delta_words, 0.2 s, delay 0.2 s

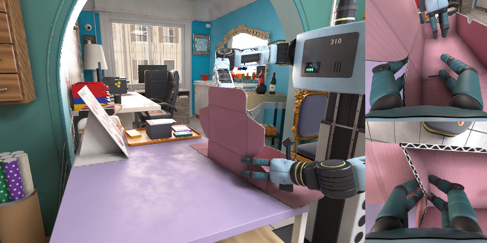R 168 312 782, 0 100 0, 52 0 -85, 0, tips 18 -4 131, 19 10 131, -19 4 130, -19 -12 131. L 215 288 593, -54 27 80, 84 28 47, 55, tips 19 35 131, 19 -36 131, -19 -35 131, -19 36 131. Base. Camera 1130, 0 23 97, 100 1 0

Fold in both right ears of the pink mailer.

R left 2 down 11 away 1 tipaway 0t500507497i500487495m500492496r500509497 L right 36 up 15 near 68 ccw 1 close 1t500500500i500501500m500500500r500500501 B500500500
